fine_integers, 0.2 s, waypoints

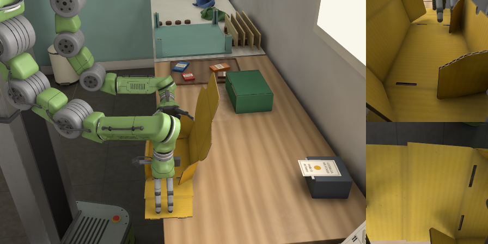R 522 -261 879, -12 8 -99, -32 94 12, 126, tips 18 -87 139, 18 86 140, -18 84 141, -18 -87 139. L 486 32 902, 28 -92 -26, -96 -29 -2, 126, tips 18 92 136, 18 -92 135, -18 -92 135, -18 91 135. Base. Camera 790 -1115 1711, -18 82 -55, 98 19 -3
52178,-26063,87866,5068,-29926,-1550,12610,1841,-8711,13875,1842,8584,14002,-1842,8430,14079,-1842,-8740,13864,48626,3238,90224,16333,-12350,12736,12610,1846,9171,13551,1842,-9177,13537,-1842,-9154,13480,-1842,9134,13511,0,0,0

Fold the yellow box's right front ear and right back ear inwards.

52490,-28238,88668,5942,-29546,-2140,12610,1841,-7432,14637,1842,7550,14584,-1842,7211,14635,-1842,-7821,14438,48705,3137,90158,16337,-12369,12726,12610,1864,9013,13601,1842,-8943,13621,-1842,-9162,13471,-1842,9105,13493,11,-14,1
